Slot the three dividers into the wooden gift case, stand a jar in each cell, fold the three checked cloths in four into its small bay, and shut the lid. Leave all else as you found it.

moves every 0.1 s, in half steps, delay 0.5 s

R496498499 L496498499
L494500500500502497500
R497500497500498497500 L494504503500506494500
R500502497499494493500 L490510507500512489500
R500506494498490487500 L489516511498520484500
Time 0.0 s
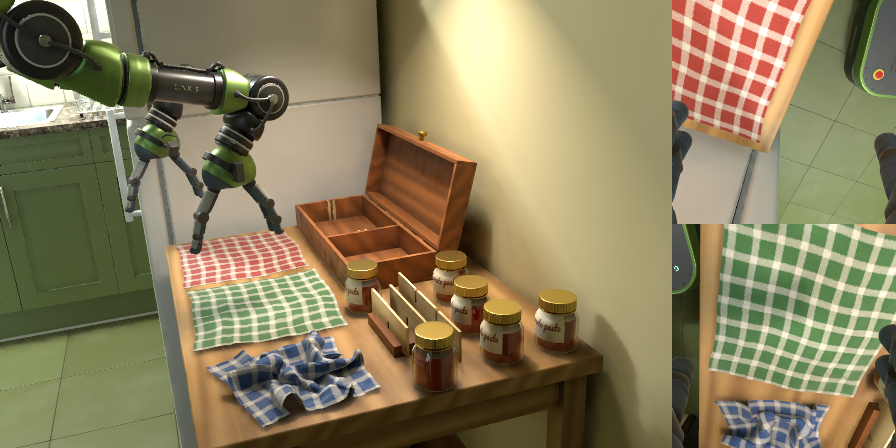C519 R451591518500600500584500554126t500425646i512574647m488574647e397505484 L405591582500600500416500446126t500575645i512426647m488426647e343506564

R503508494498486484500 L483522514500526480500
R503512491498482482500 L482524516500532477500
R504510490497480480500 L476524516501534476500
R503510489496480479500 L476522516501534476500
R504508490494480477500 L472520514503536477500
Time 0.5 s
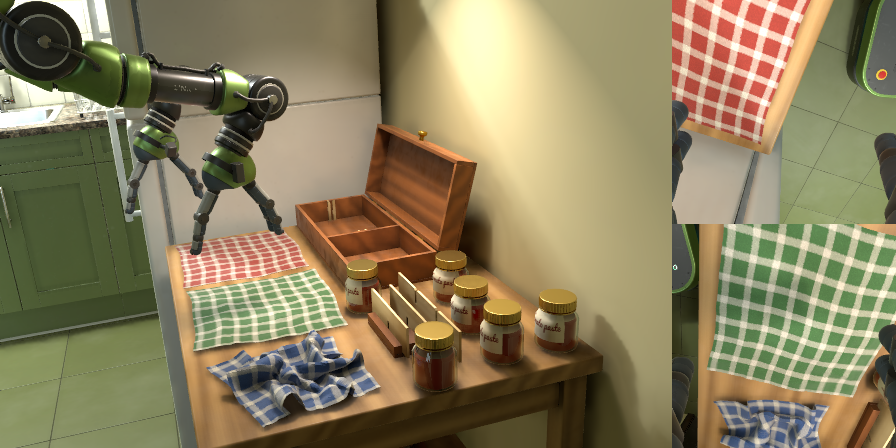C519 R451592518501600500584499555126t500425646i512574647m488574647e396506484 L405592583502600500414502449126t500575645i512426647m488426647e342507563

R504506490494480477500 L469516512503536480500
R504504490494478477500 L465514510504538482500
R504500490496478479500 L462510510504538482500
R501498490496478479500 L459508510505538483500
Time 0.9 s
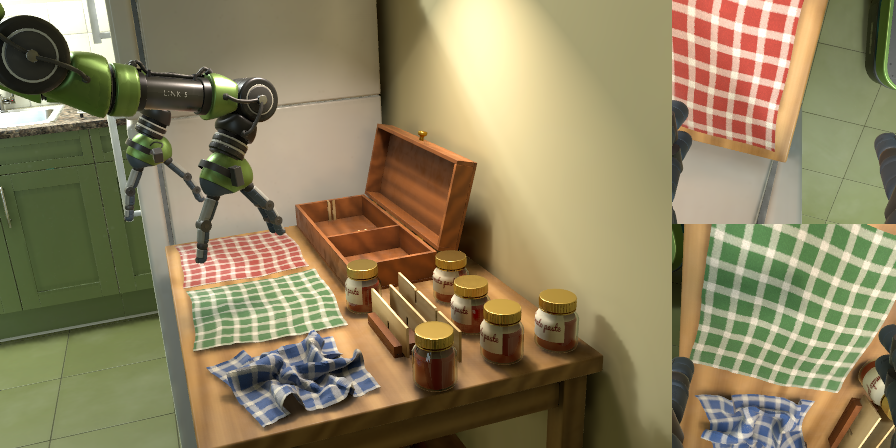C519 R452594517510599499578492562126t500425646i512574647m488574647e391510482 L403596585514599498408512463126t500575645i512426647m488426647e334514562

R501496490496478479500 L456506508505538483500
R500494489494478477500 L452504506507538487500
R501490490493478479500 L451502505507540487500
R500488489493480479500 L448498505507540490500
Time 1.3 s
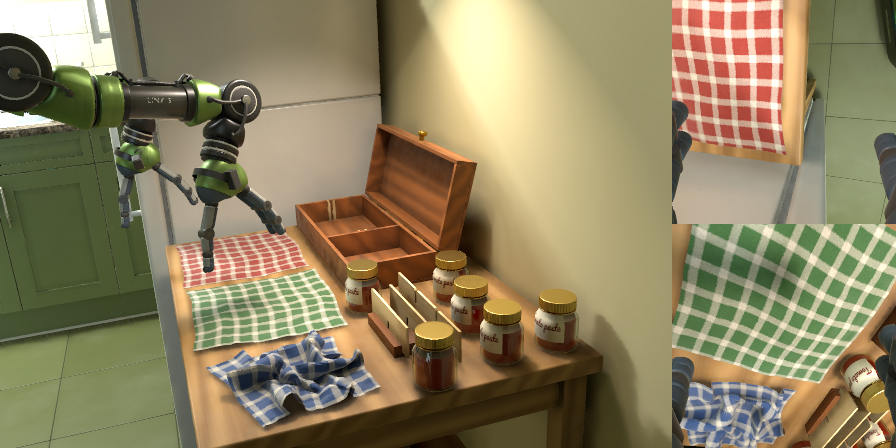C519 R454595516523597498569485571126t500425646i512574647m488574647e385515480 L399599587525597495404524483126t500575645i512426647m488426647e324520560

R500486489493480479500 L445496502508540491500
R498484487493480479500 L442492502510540493500
R497480489493478479500 L439492502511540494500
R496478487491478480500 L436488502513540496500
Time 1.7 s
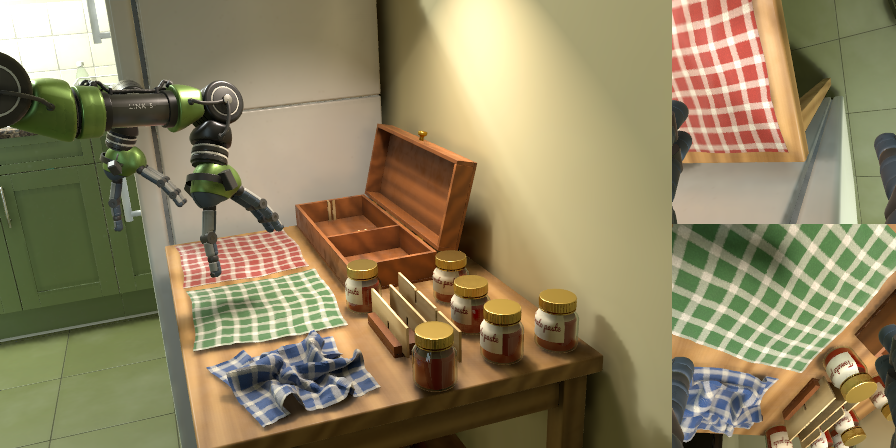C519 R455595514534594499557480579126t500425646i512574647m488574647e378520477 L392600589533594491406533504126t500575645i512426647m488426647e314525557

R494474489491478480500 L432488501511540497500
R496472487490480479500 L431484499511540500500
R494470489490480479500 L429482501513540501500
R493468487490480479500 L428480499514540503500
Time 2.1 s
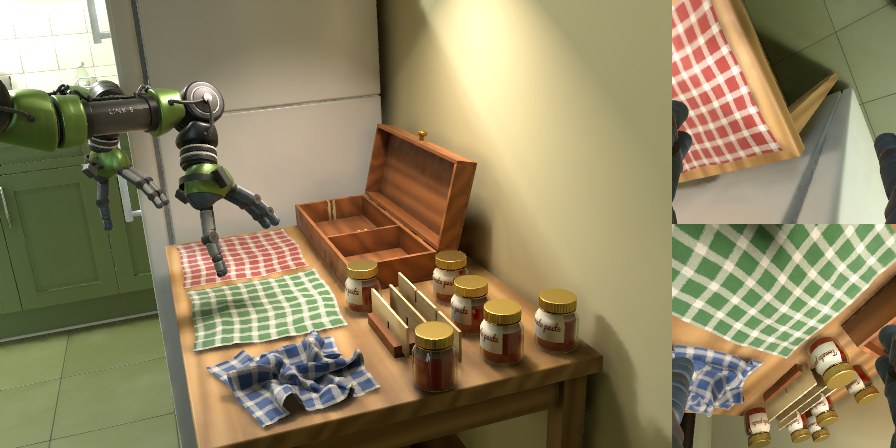C519 R455593512545589500545477586126t500425646i512574647m488574647e372523474 L384600590535593487411537527126t500575645i512426647m488426647e304529553

R493466487490478479500 L425478499513540504500
R490464485488480480500 L424476498514538505500
R489462486488480480500 L422472500514538508500
R487458485488480480500 L422470500516538510500
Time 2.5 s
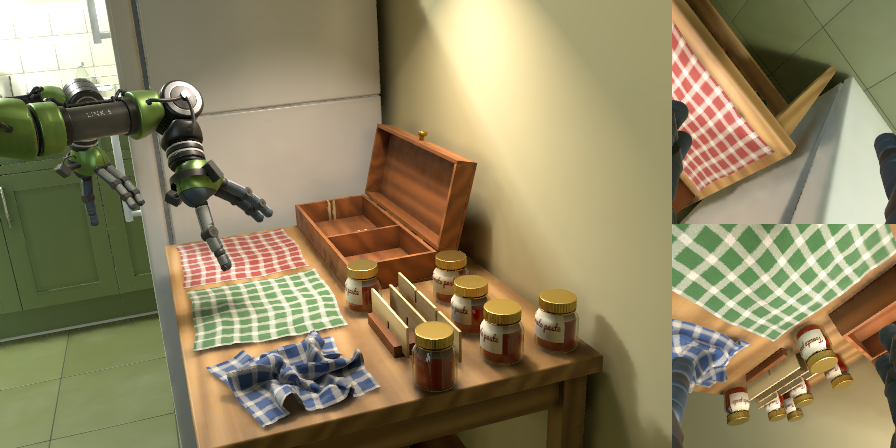C519 R455589511555584502531478592126t500425646i512574647m488574647e365526469 L373598590534593485421537549126t500575645i512426647m488426647e293531548

R487456485488480480500 L421468501514538511500
R486454483487480479500 L418466501516536513500
R484450485487482479500 L417462502516536513500
R484448485487482479500 L415458501516536515500
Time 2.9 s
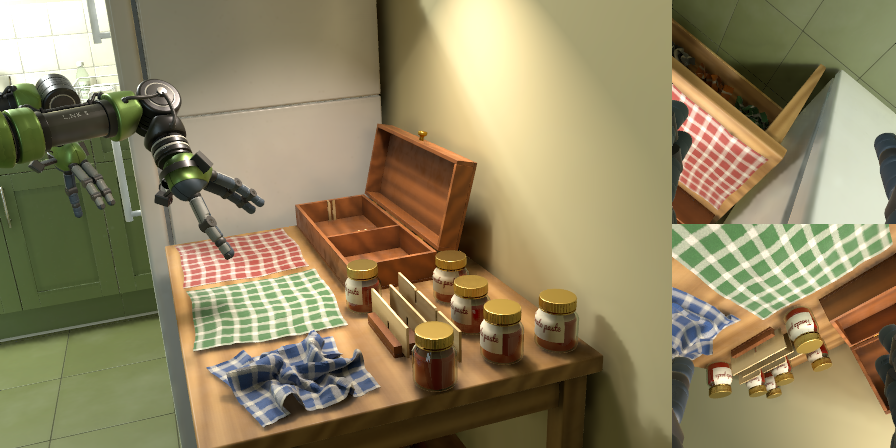C519 R454583509564577504518480596126t500425646i512574647m488574647e359529465 L361595590529595485434531568126t500575645i512426647m488426647e283532542

R483446483486482480500 L415456501517536517500
R483450483486484480500 L418454501516534518500
R483454483487486482500 L419454502516532518500
R487462487490488485500 L431458502514526517500
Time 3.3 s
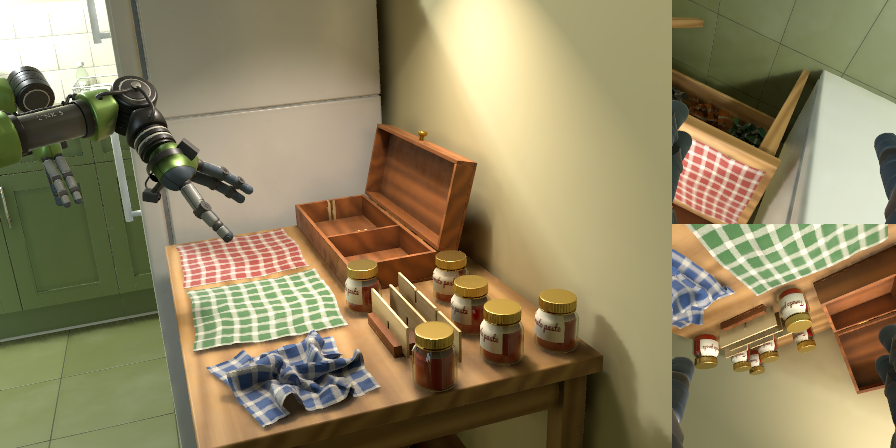C519 R452576507571570507505486599126t500425646i512574647m488574647e352531459 L348590591520597487449521583126t500575645i512426647m488426647e273531536

R490472490493492490500 L446468501511520514500
R494482494496494493500 L466480500
R496490496
L493496499501502501500
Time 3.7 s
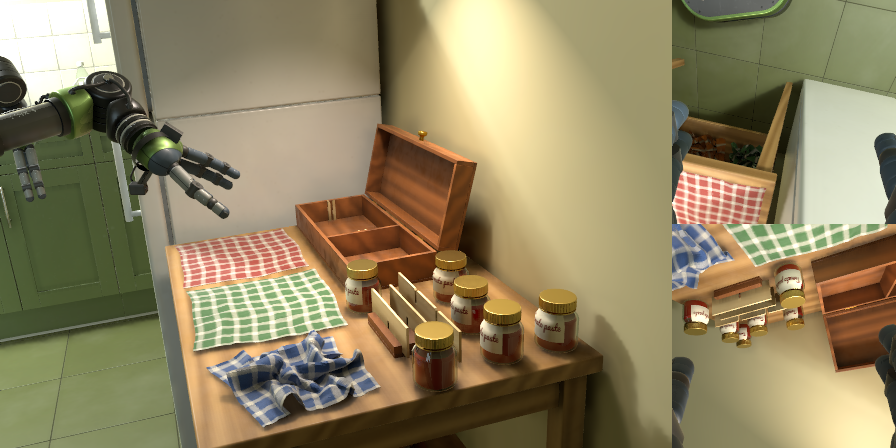C519 R450568504577563509493494600126t500425646i512574647m488574647e346532454 L334583591509599494465509593126t500575645i512426647m488426647e264529529

R499498499500500500500
L499498499
hold
hold
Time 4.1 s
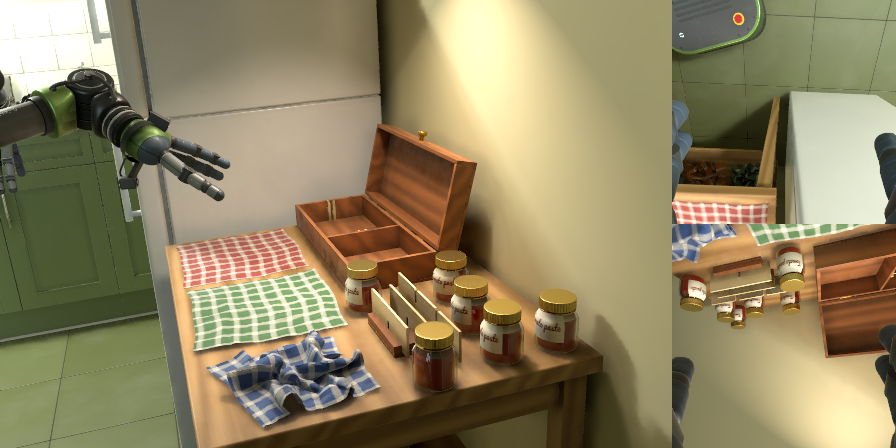C519 R448562503581558510487500599126t500425646i512574647m488574647e343532450 L324577592501600500477501597126t500575645i512426647m488426647e258527524

hold
R497498497
L497498497
hold
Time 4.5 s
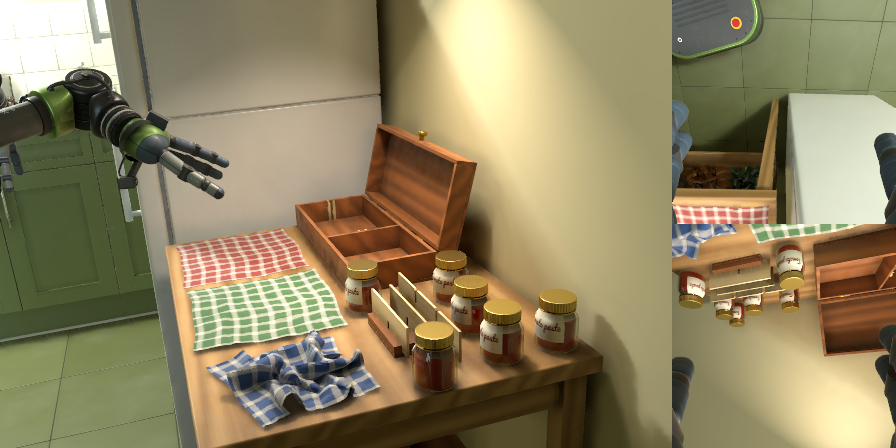C519 R448562503581557511487500599126t500425646i512574647m488574647e343532450 L324577592500600500478500598126t500575645i512426647m488426647e258527524

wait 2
R501500493499500504500t500501500 L501500499500502500500t500499500i500501500m500501500
R505502486499500510500t500506503i500495502m500495502 L508500497500504500500t500494503i500505502m500505502
R514506474497498520500t500503500i500497500m500497500 L518500498500508500500t500497500i500503500m500503500
R521510462496498527500t500506502i500495502m500495502 L528498497500510500500t500492503i500506502m500506502
R526512453496496533500t500516504i500488503m500488503 L540498494500514500500t500500498i500501499m500501499
R528512446495494537500t500502499i500498499m500498499 L549498492500518500500t500497501i500503501m500503501
R528510440496492538500t500498497 L558500492500520500500t500487503i500510503m500510503
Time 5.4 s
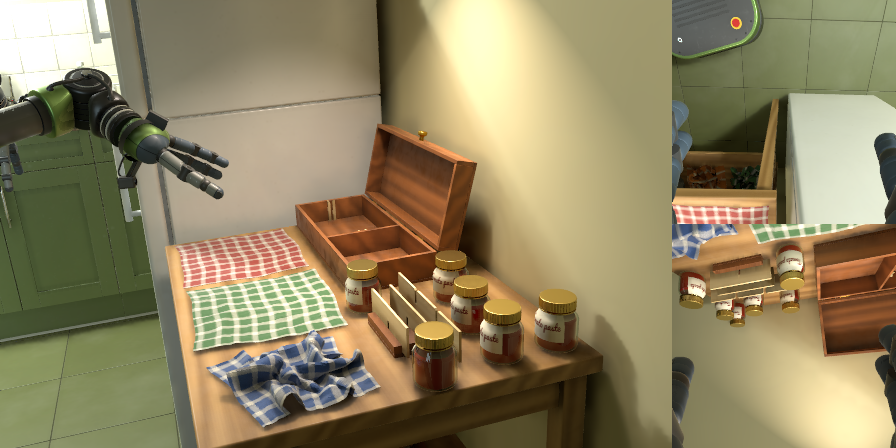C519 R448562502581558511487500599126t500425646i512574647m488574647e343532450 L324577592500600500478500598126t500575645i512426647m488426647e257527524

R528506437498488540500t500494496i500503497m500503497 L562498494500522500500t500498499i500503499m500503499
R525500435499486538500t500500498i500499498m500499498 L564498492500524500500t500497500i500503500m500503500
R525494432500482537500t500504499i500497499m500497499 L564498492499524499500t500507496i500495497m500495497
R523486428502480533500t500505500i500495500m500495500 L564498492499524499500t500500499i500499499m500499499
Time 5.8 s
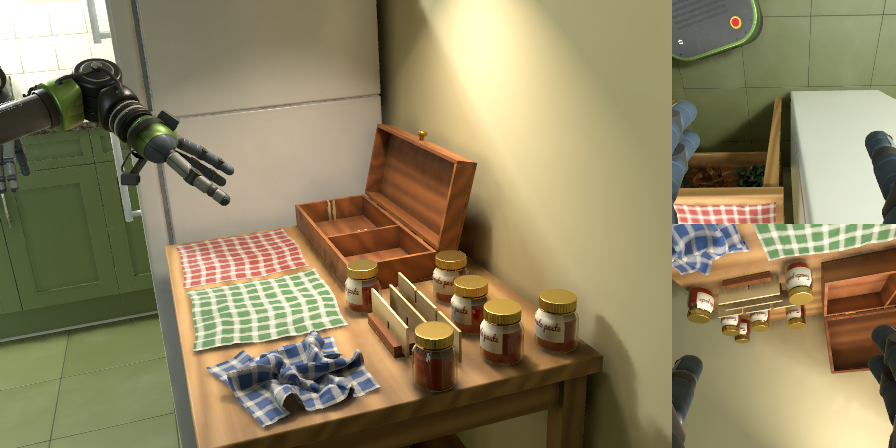C519 R451564497573568510486500599117t500434648i512568649m488568649e344532451 L328577591500600500483500599120t500569647i512431648m488431648e259528526

R523480422503476531500t500504501i500496501m500496501 L564500492499524499500t500489501i500508501m500508501
R522472415503474528500t500515502i500487502m500487502 L564498492501524499500t500499500i500500499m500500499
R522468409505470527500t500505500i500495500m500495500 L564500492501524499500t500491501i500507501m500507501
R517464402504468521500i500497499m500497499 L564498492501524499500t500503498i500499499m500499499
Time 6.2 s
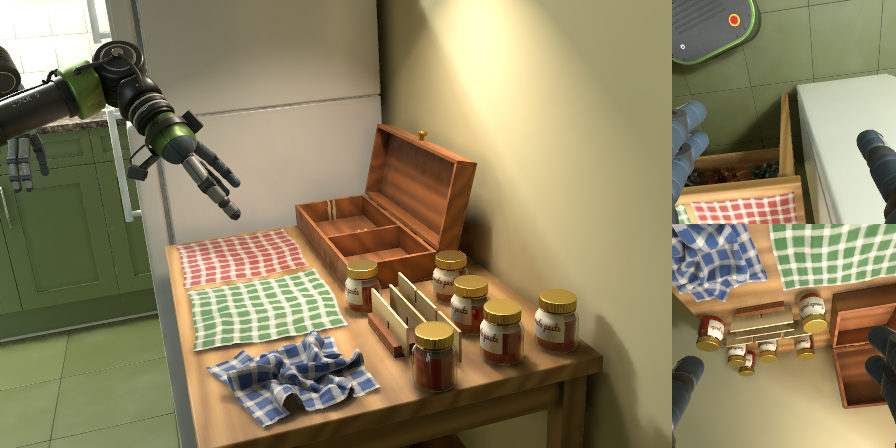C519 R455566488555582513480498598116t500433646i512566647m488566647e348532453 L338577590499600500495500600110t500564648i512437648m488437648e263530531

R516458398503466517500t500500499i500500499m500500499 L565498494500524500500t500497500i500503500m500503500
R513454395502466513500t500513500i500490500m500490500 L565498494500524500500t500486501i500511501m500511501
R509452394500466508500t500504500i500495500m500495500 L565498494499524499500t500500499i500499500m500499500
R506452394500466506500t500502500 L564500492499524499500t500493500i500505500m500505500
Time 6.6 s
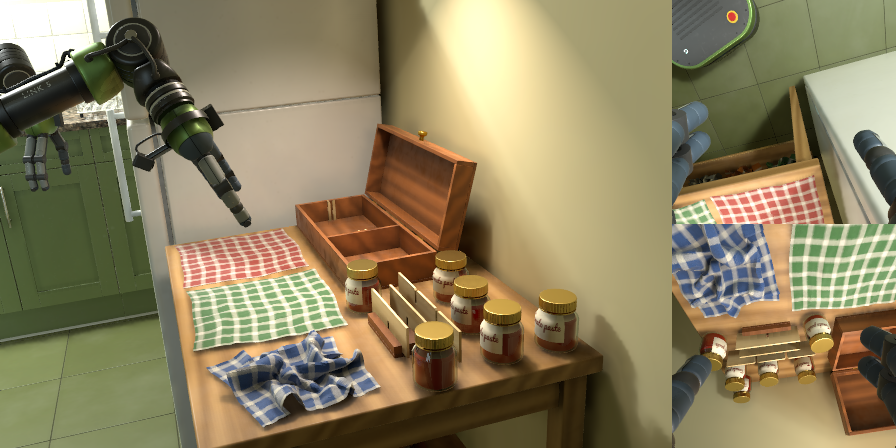C519 R459563476537591521469491595102t500441646i512559647m488559647e354531453 L348577589500600500509500600103t500559647i512439648m488439648e269531536

R502452392497466503500t500508499i500492500m500492500 L564500492499524499500t500506498i500498498m500498498
R499452393496466499500t500502500i500498500m500498500 L564498492501524499500t500496500i500502500m500502500
R496452393494468497500t500509499i500493500m500493500 L562498494501524499500t500503499i500499499m500499499
R496454393491468494500t500497500i500501500m500501500 L562498494501524499500t500497500i500502500m500502500
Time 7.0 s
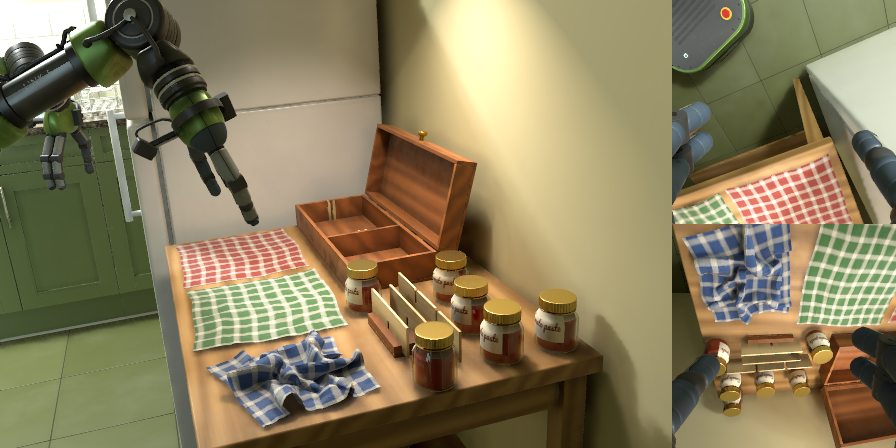C519 R462557460522593528453485587090t500447646i512554647m488554647e360530450 L359577588500600500523500597097t500556647i512443648m488443648e276532539

R493452393490470493500t500500499i500500499m500500499 L564498495499524499500t500493500i500506500m500506500
R490454393489470492500t500497500 L562498494499522499500t500499500i500500499m500500499
R486454394489472492500t500501500i500499500m500499500 L558498495500522500500t500504499
R485456398487474490500t500501500 L549498495500518500500
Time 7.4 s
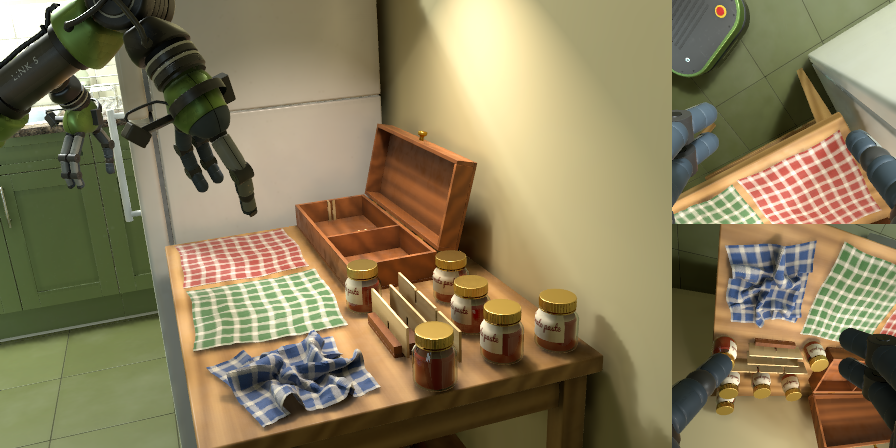C519 R463550442514594531437484576074t500455646i512546647m488546647e365529446 L370577587500600500536500593092t500554646i512445647m488445647e283532542

R483458405487476490500t500501500 L541498495500516500500i500499500m500499500
R485466424489480492500 L528500497499512499500
R488474446490486493500 L518498498
R493486470 L508500500
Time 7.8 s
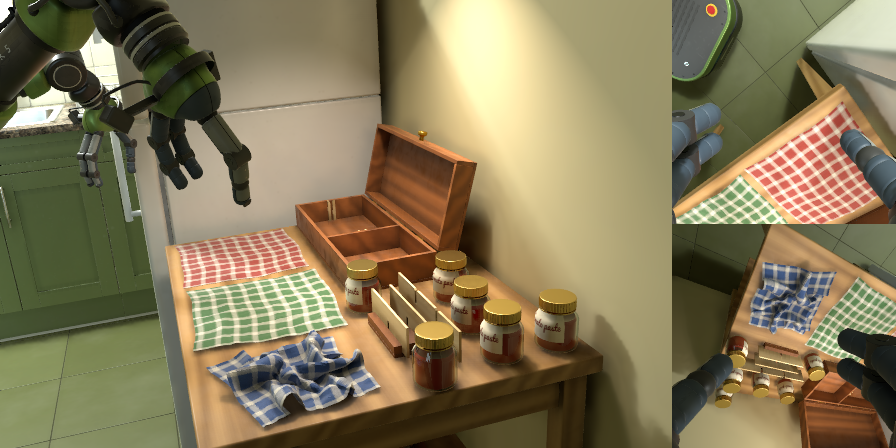C519 R462542424511595529424489565074t500454645i512545646m488545646e369528441 L381577586500600500548500588084t500549646i512448647m488448647e291532544

R496492487 L503498500501502499500
L499500501
hold
hold
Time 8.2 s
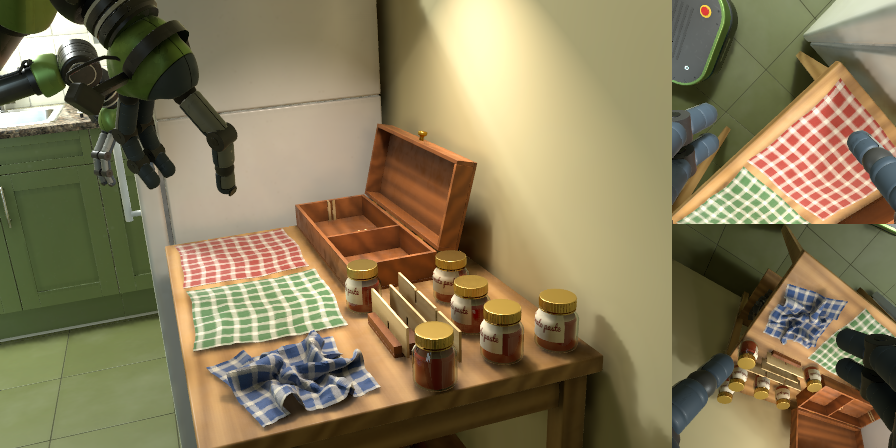C519 R460536408512596524416497554073t500455645i512545647m488545647e371526435 L389577585499600500556500583092t500555645i512446646m488446646e297531546

hold
hold
R496498501
R494496503 L496498501
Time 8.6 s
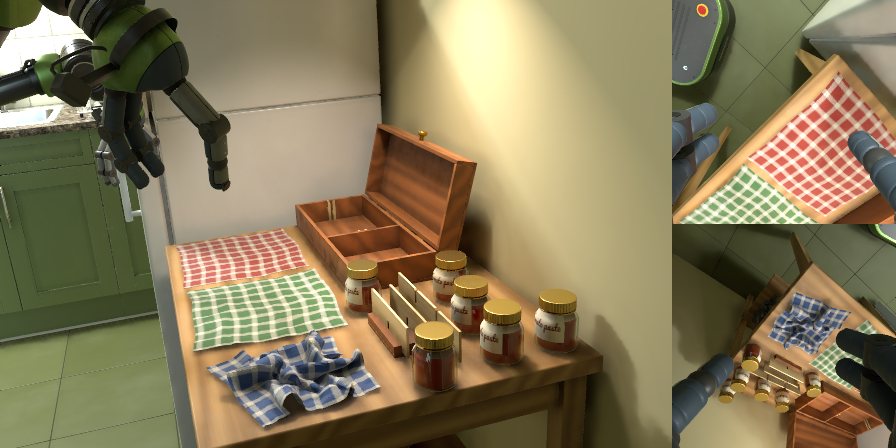C519 R460534405513597522414500551073t500455645i512545647m488545647e371526434 L390577585500600500558500581092t500555645i512446646m488446646e297531546

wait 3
R496498501
hold
hold
B502500499
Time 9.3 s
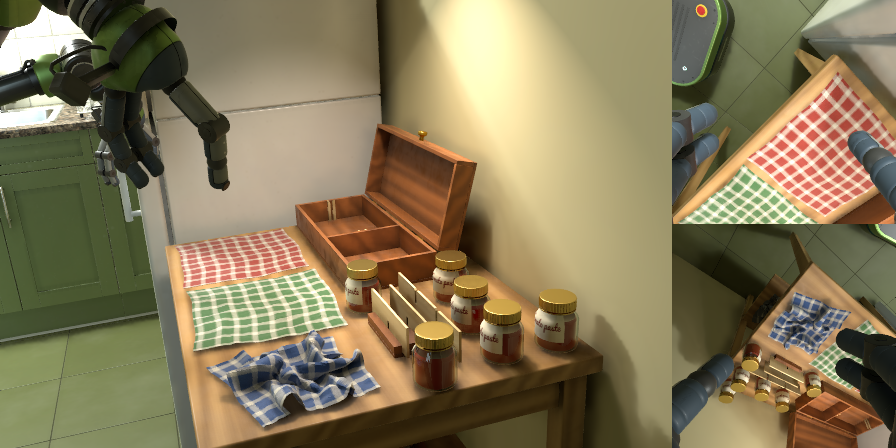C519 R459534405513597522414500551073t500455645i512545647m488545647e371526434 L390577585500600500558499581092t500555645i512446646m488446647e297531546

B508500496
B516501491
B525501486
B534501481
L503504506 B542501477
B548502474
B553502471
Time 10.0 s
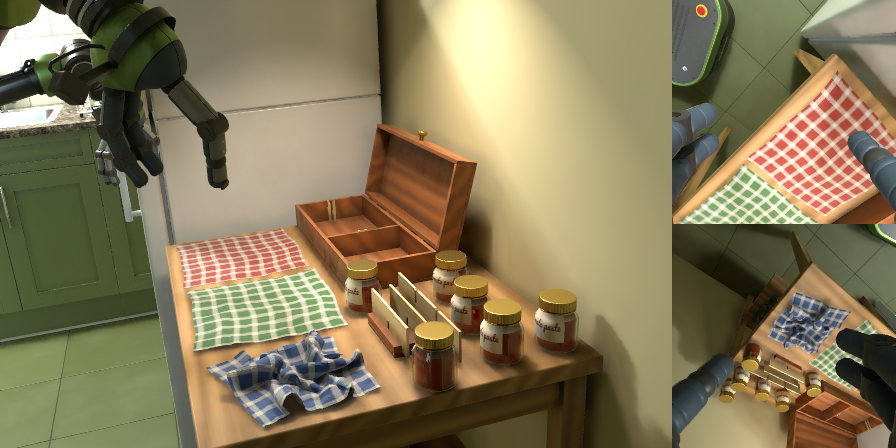C519 R459534405513597522414500551073t500455645i512545647m488545647e372526434 L391576585500600501558499581092t500555645i512446646m488446647e298531547

B556501469
B559501467
B560501467
B560501467
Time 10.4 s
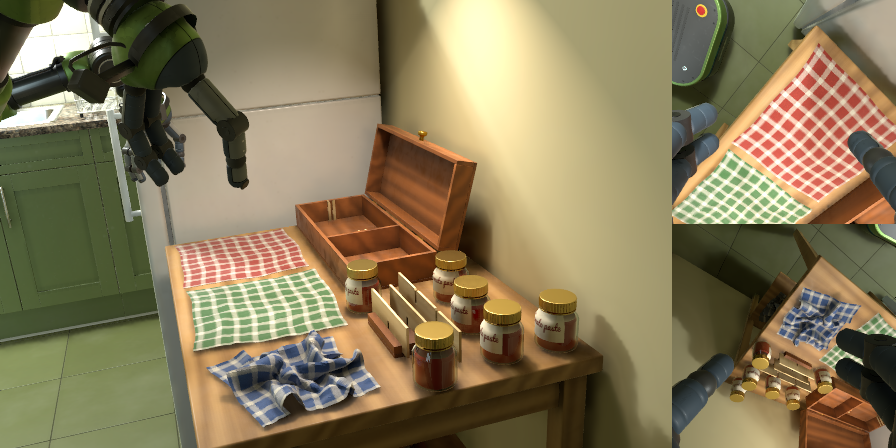C519 R466534404515597521417500556073t500455645i512545647m488545647e380526437 L407576587501600501562499578092t500555645i512446647m488446647e312531554

B558501468
B556501469
B551501471
B546501474
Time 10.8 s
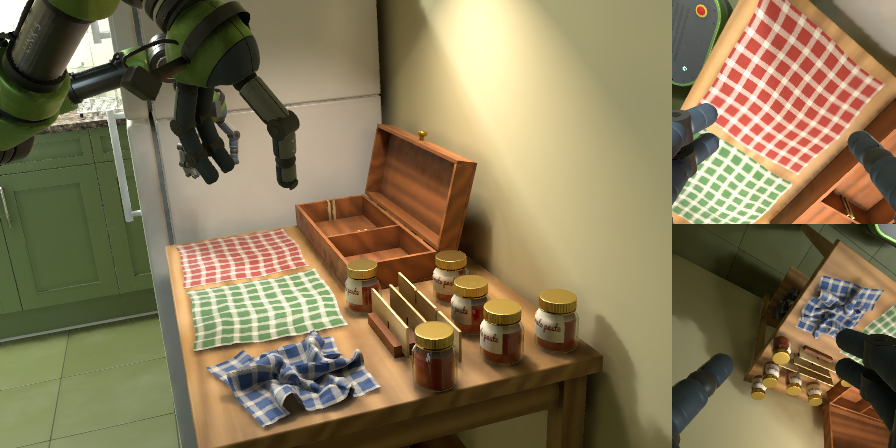C519 R479534401516597520423500564073t500455645i512545647m488545647e399526444 L438577590500600500570500572092t500555645i512446647m488446647e344531567

B539502478
B532501483
B523501488
B514500492
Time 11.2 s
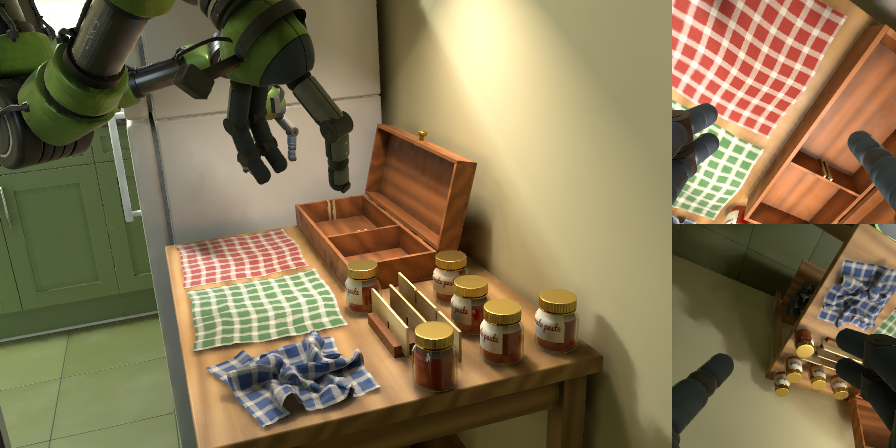C519 R490534398518597518428500570073t500455645i512545647m488545647e410526447 L464577589500600500575500566092t500555645i512446647m488446647e365531573

hold
hold
hold
hold
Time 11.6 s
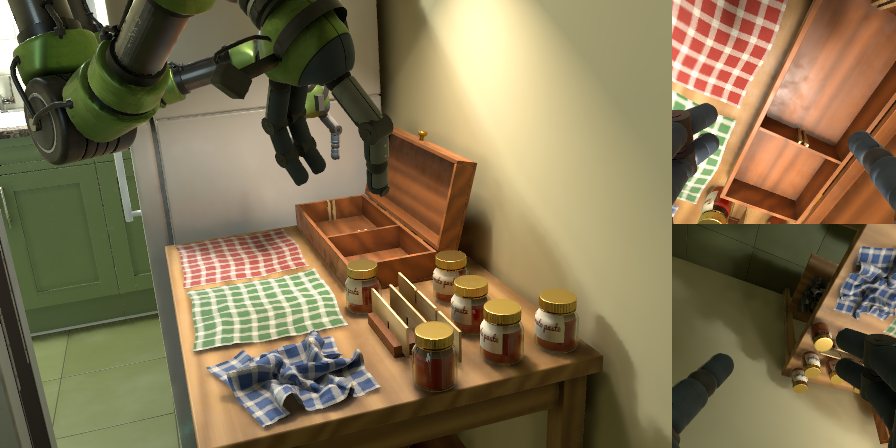C519 R498534395519597517433500574073t500455645i512545647m488545647e421526448 L485577587500600500580500561092t500555645i512446647m488446647e384531578

hold
hold
hold
hold
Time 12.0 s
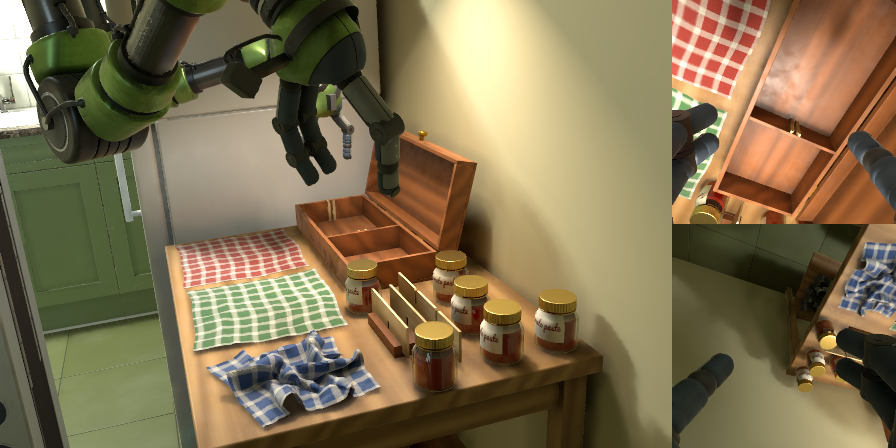C519 R499534394519597517434500575073t500455645i512545647m488545647e424526449 L489577587500600500580500560092t500555645i512446647m488446647e388531578

hold
hold
R496498501
R499504501 L499498501
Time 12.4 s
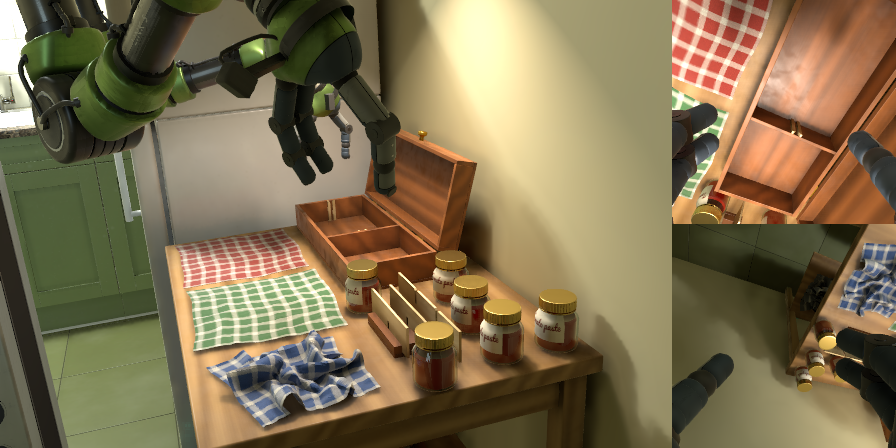C519 R499534394519597517434500575073t500455645i512545647m488545647e424526449 L489577587500600500580500560092t500555645i512446647m488446647e388531578

R500510503e503510500 Le506510500
R500516503e501518499 Le506518500
R497522503e501528499 Le506528500
R496526501e501532499 Le506532500
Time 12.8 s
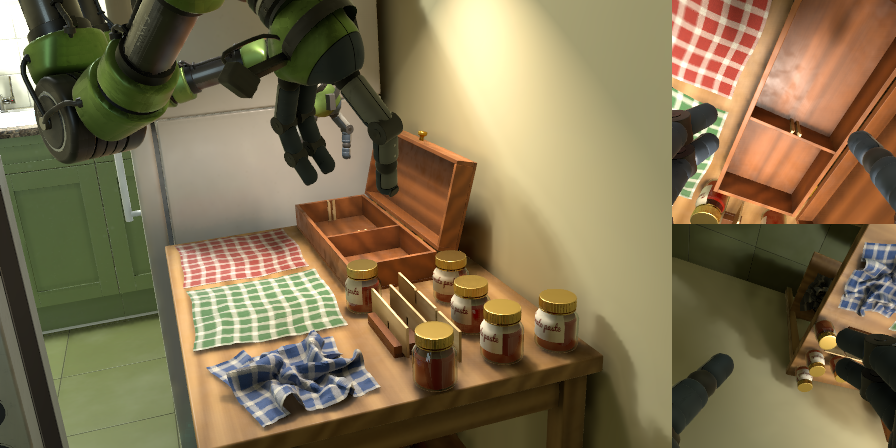C519 R499534394519597517434500575073t500455645i512545647m488545647e424526449 L489577587500600500580499560092t500555645i512446647m488446647e388531578

R496532501e501536499 Le508536500
R496538501e501542499 L497496503e511540500
R499544501e501546499 Le514544500
R499548501e501550499 Le514548500
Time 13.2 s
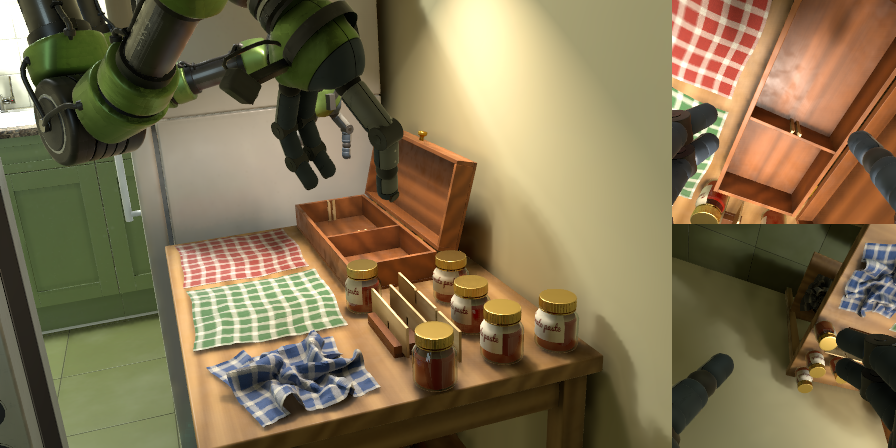C519 R499536394519597517434500575073t500455645i512545647m488545647e424527449 L489577587500600500580500560092t500555645i512446647m488446647e389532578

R499550501e501552499 L499498501e517550500
R496552501e500554500 Le517550500
R496554501e500554500 Le518550498
R496556501e499554501 Le520550500
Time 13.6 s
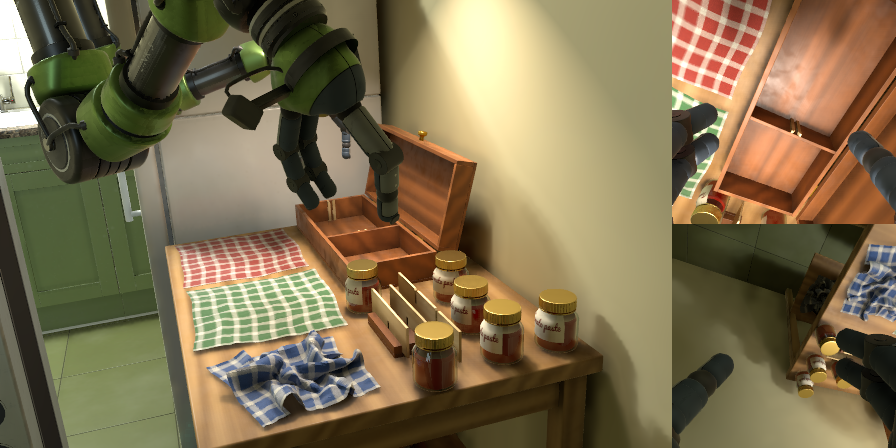C519 R499541394519597517434500575073t500455645i512545647m488545647e424533449 L489577587500600500580499559092t500555645i512446647m488446647e389537578

R499556501e499554501 Le523550500
R499556501e500554500 Le523550500
R499554501e500554500 Le523550500
R496550501e501554499 Le525548500
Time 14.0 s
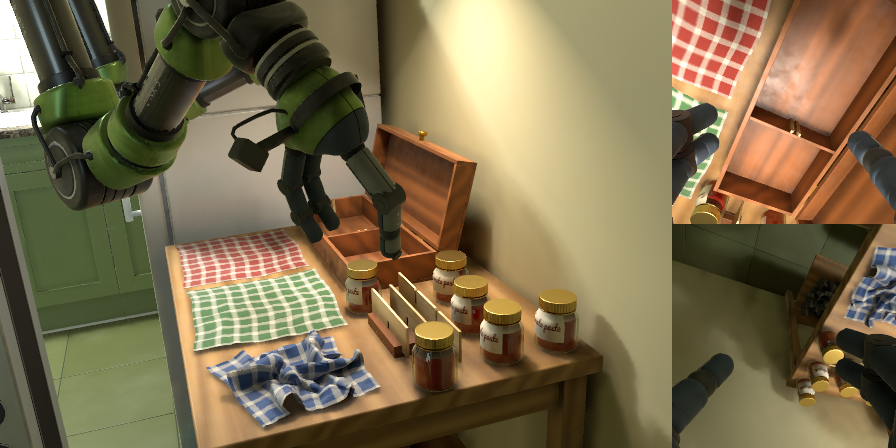C519 R499550394519597517434500575073t500455645i512545647m488545647e424541449 L489576587501600500580499560092t500555645i512446647m488446647e392545578

R496546501e501554499 Le525548500
R496542501e503550497 Le525544500
R499538501e503544497 L496500501e523540500
R499534501e501538499 Le520532500
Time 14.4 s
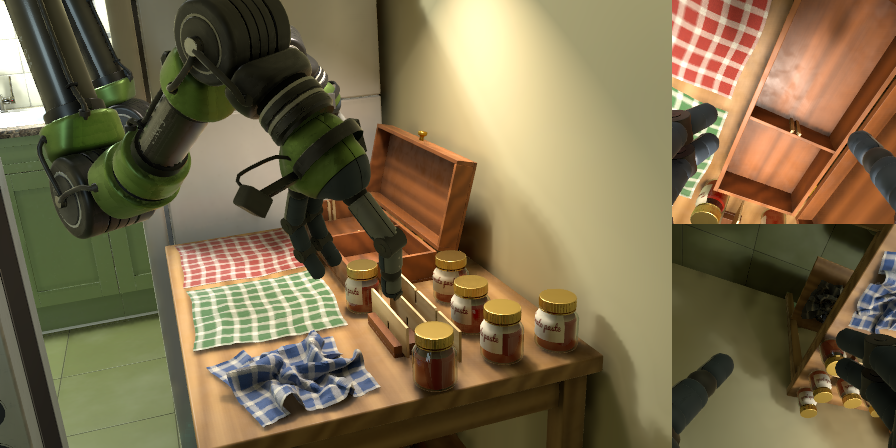C519 R499559394519597517434500575073t500455645i512545647m488545647e424550449 L489576587501600500580499560092t500555645i512446647m488446647e395554578

R499528501e501530499 Le517526500
R497522503e500524500
R496514501e500516500 L499502501
R496508501
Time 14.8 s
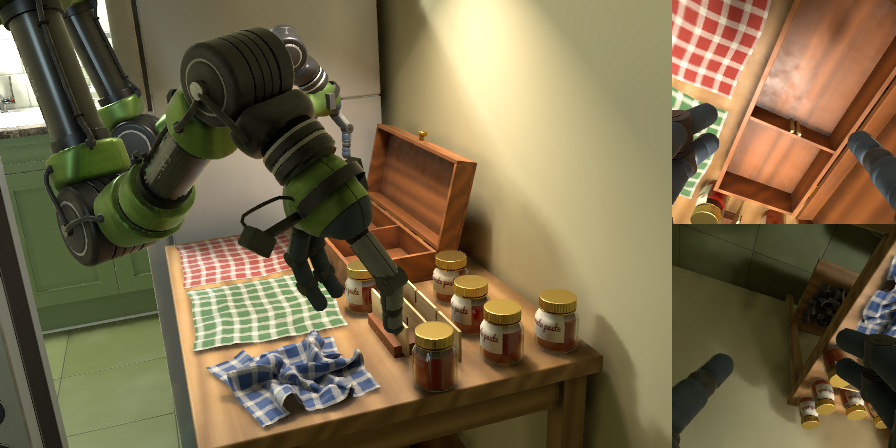C519 R499568394519597517434500575073t500455645i512545647m488545647e424559449 L489576587501600500580499560092t500555645i512446647m488446647e398562578

hold
hold
hold
R499498501 L501500490t500498500i500502500m500502500
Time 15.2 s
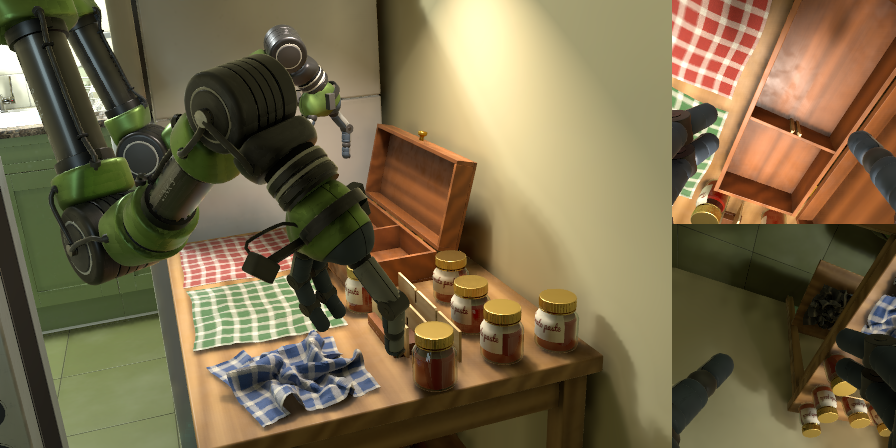C519 R499573394519597517434500575073t500455645i512545647m488545647e424565449 L489576587500600500580499560092t500555645i512446647m488446647e401566578

L507502479500502500500t500495500i500504500m500504500
L516502455500504500500t500484500i500512500m500512500
L523506436500508500500t500494500i500505500m500505500
L530506418500508500500t500497500
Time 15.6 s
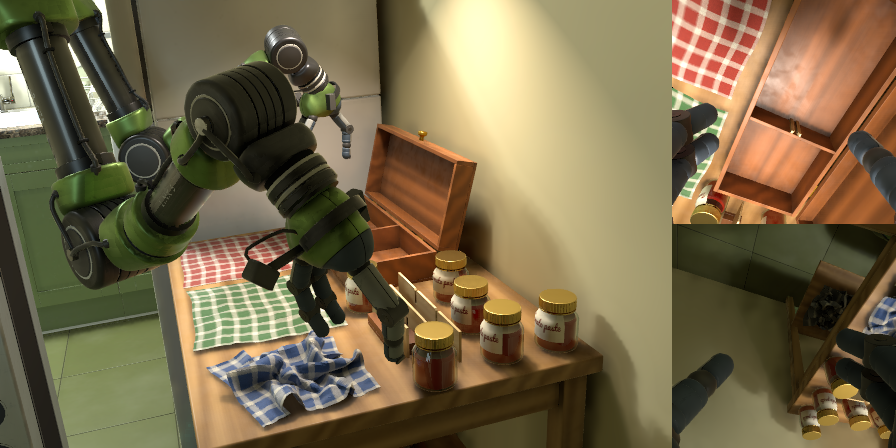C519 R499574394519597517434500575073t500455645i512545647m488545647e424566449 L489577587500600500580499560092t500555645i512446647m488446647e402567578

L534508410500510500500t500493500i500507500m500507500
L536506406499510499500t500499500i500504500m500504500
L536508406499510499500t500493500i500506500m500506500
L536508406499510499500t500499500
